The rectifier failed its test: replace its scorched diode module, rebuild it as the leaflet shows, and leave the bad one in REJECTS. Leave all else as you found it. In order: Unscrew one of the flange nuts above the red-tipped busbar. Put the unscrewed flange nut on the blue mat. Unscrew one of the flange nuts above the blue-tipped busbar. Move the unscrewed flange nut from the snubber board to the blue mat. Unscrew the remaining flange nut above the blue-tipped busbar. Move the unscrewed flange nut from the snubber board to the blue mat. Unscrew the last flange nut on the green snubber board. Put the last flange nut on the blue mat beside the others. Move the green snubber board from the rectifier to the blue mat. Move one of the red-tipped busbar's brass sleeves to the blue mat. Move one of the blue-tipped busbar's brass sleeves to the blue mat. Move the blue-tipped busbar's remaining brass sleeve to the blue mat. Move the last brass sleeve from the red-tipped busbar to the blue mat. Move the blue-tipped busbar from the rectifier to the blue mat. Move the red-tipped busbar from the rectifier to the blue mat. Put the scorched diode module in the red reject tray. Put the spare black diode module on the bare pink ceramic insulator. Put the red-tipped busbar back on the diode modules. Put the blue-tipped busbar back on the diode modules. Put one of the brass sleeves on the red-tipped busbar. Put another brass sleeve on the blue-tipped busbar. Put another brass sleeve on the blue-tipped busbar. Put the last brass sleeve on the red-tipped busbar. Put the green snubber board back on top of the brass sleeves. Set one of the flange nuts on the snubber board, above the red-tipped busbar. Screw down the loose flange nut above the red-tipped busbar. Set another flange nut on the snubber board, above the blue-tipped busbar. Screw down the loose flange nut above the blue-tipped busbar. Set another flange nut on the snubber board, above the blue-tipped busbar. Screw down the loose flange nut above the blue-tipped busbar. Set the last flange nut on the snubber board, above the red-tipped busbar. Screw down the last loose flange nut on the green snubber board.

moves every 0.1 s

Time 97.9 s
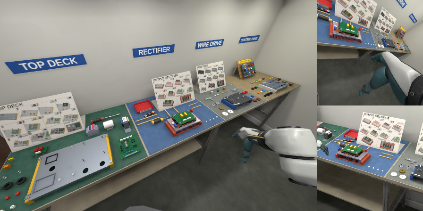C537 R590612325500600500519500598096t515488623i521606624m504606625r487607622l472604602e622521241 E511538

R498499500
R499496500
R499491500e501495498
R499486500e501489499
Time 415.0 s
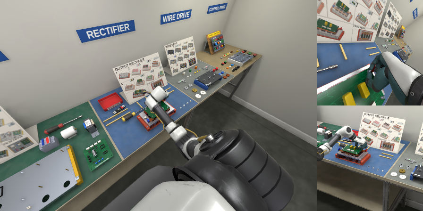C547 R505654402502600508522492597002t518533606i519557607m506543574r490540565l478539560e536624304 E461548

Rt501513494i502490494m500500497
R499499500500486500500m500500497r500500497l501501497
R499500501500465500500i502488493m500500497r500500497l501500497
R499499501500452500500t501511495i501488494m500500497l500500498
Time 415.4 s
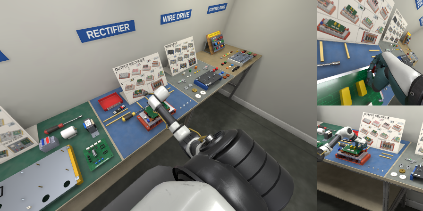C547 R505654403500600508499492600000t517535605i519557607m506544570r490540561l479540556e543624305 E461548

R499499500500451500500t501508497i501491496m500500497r500500497l500500498
R499499500500453500500t501504498i501494497m500500497r500501498l500501498
R499500499500455500500t501502499i501496498m500501499l500501499
R499500499499456501500m500500501r500501501l500500501
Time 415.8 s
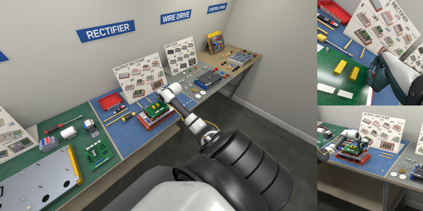C547 R504654403496600507437492577001t518535606i518557608m506544566r490541559l479540553e559616311 E461548

R499500499499457501500
R499500499500457501500m500500502r500500502l500500502
R499499499500458500500t500502500m500500502
R499499498500461500500r500500501
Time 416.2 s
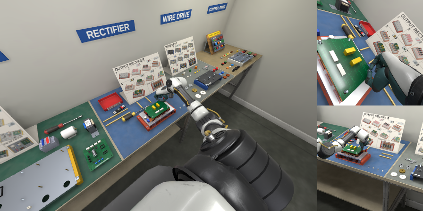C547 R504654403493600502404493528000t518535605i519557608m506544568r490541561l478540555e557607322 E461548

R499499498500465501500
R499499498499467501500
R499499498499474500500
R499499497500486500500
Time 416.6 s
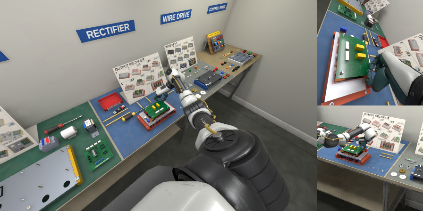C547 R504654403492600498402492483000t518535606i519557608m506544569r490541561l478540556e542599333 E461548

hold
hold
hold
Rt500501500i500499499
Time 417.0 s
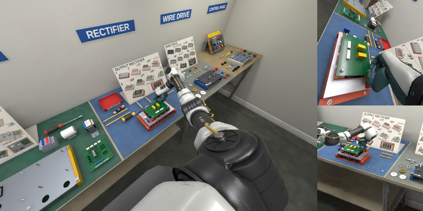C547 R503654402492600498402492480000t518535606i519557608m506544569r490541561l478540556e541598333 E461548

Rt500499500i500501500
Rt500496500i500503500
R500499498t501495502i500504500
Rt501496501
Rt501497500
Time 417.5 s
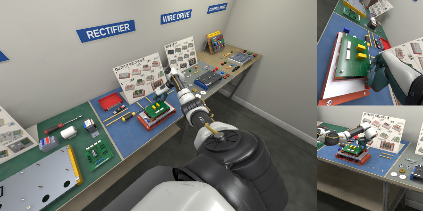C547 R503654403492600498402492480005t518532606i519561608m506544569r490541561l478540556e541598334 E461548

hold
R501499499500503500500
R501498499500513500500t499497500
R501497499500524500500
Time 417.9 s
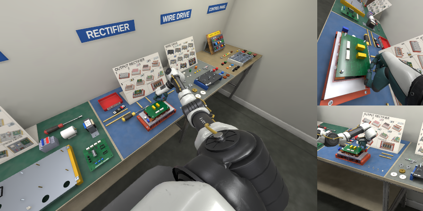C547 R504654403493600499401492487007t519531605i519561608m506544569r490541561l478540556e544600331 E461548

R501496498500531500500
R500496498501534501500t500502500
R500497498501538501500i500501500m500500502r500500502l500500501
R500497498501541500500t499502501i499501500m500500503l501499503
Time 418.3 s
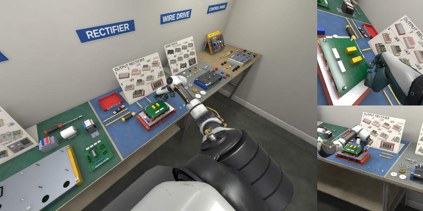C547 R504654403493600502407493535007t518531605i519562608m506544570r490541562l478540556e558608321 E461548

R499498497501542500500m500500504
R499498498501542501500r500500502
R500498498501543500500m500500502l500500501
R500499498501545500500r500500502
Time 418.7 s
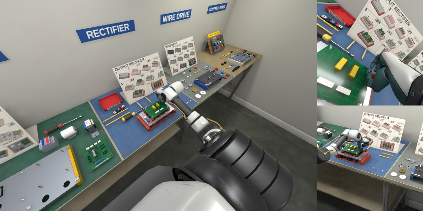C547 R505653403495600507443492582006t517532606i518563608m506543574r490541564l479539559e559616310 E461548

R500500498501546499500l500500501
R500501499500550499500r500499501
R499501498500551499500
R498500498500535499500
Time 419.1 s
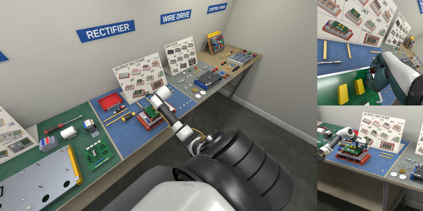C547 R505654402500600508509492599006t517532606i518563608m506543574r490540566l479539560e540624304 E461548

R499500498500514499500
R501500499500503499500
hold
hold
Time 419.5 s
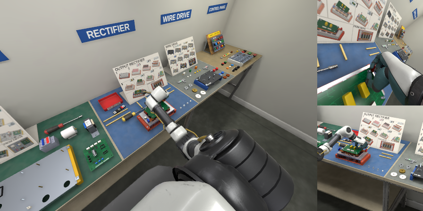C547 R505654402502600509521491597006t517532606i518563608m506543574r490540566l479539560e536625304 E461548

Rt500504501i500495500
Ri501495500
R499499499i501495500
Rt501498500i501494500
